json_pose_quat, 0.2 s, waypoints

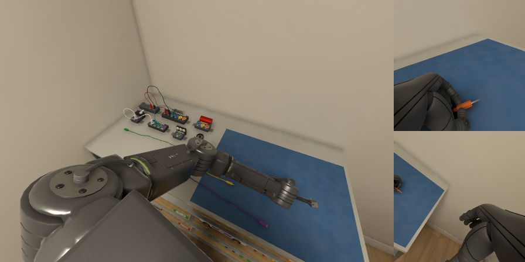R 343 -420 310, 0 0 -100, 100 1 0, 81, tips 13 -10 103, 18 89 104, 3 90 105, -11 90 102, -24 88 86. L 538 -128 -2, 9 -43 -90, -98 -21 1, 1, tips 15 -28 90, 16 -46 92, 5 -37 56, -8 -34 51, -18 -34 46. Base. Head 37 46. Camera 117 46 621, 56 42 -72, 60 -80 0
{"right": {"position": [0.343, -0.420, 0.310], "rotation": [0.001, 0.704, 0.710, 0.002], "gripper": 0.081, "thumb": [0.013, -0.010, 0.103], "index": [0.018, 0.089, 0.104], "middle": [0.003, 0.090, 0.105], "ring": [-0.011, 0.090, 0.102], "little": [-0.024, 0.088, 0.086]}, "left": {"position": [0.538, -0.128, -0.002], "rotation": [0.143, 0.760, -0.610, 0.173], "gripper": 0.001, "thumb": [0.015, -0.028, 0.090], "index": [0.016, -0.046, 0.092], "middle": [0.005, -0.037, 0.056], "ring": [-0.008, -0.034, 0.051], "little": [-0.018, -0.034, 0.046]}, "base": [0.000, 0.000, 0.000], "head": [0.638, 0.799]}

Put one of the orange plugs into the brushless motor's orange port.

{"right": {"position": [0.344, -0.420, 0.309], "rotation": [0.002, 0.704, 0.710, 0.002]}, "left": {"position": [0.538, -0.126, 0.026], "gripper": 0.000, "thumb": [0.016, -0.035, 0.087], "index": [0.018, -0.039, 0.088], "middle": [0.005, -0.037, 0.055], "ring": [-0.009, -0.035, 0.050], "little": [-0.018, -0.035, 0.044]}}
